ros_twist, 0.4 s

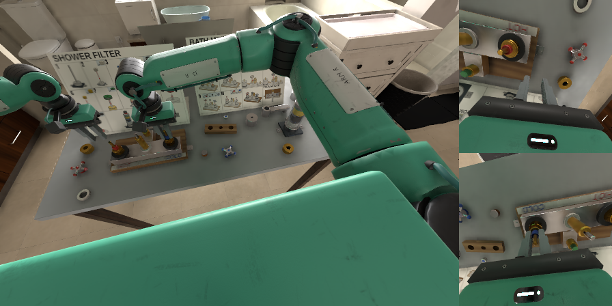R 507 119 103, 0 -1 -100, 1 100 -1, 15. L 562 359 95, 1 0 -100, 0 100 0, 26. Base. Camera 123 -14 526, 52 -13 -85, -24 -97 0

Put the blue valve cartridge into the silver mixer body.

right_twist: {linear: {x: 0.000, y: 0.002, z: -0.022}, angular: {x: 0.00, y: 0.00, z: 0.00}}
right_gripper: {position: 0.000}
left_twist: {linear: {x: 0.000, y: 0.000, z: 0.000}, angular: {x: 0.00, y: 0.00, z: 0.00}}
left_gripper: {position: 0.026}
cmd_vel: {linear: {x: 0.000, y: 0.000}, angular: {z: 0.000}}
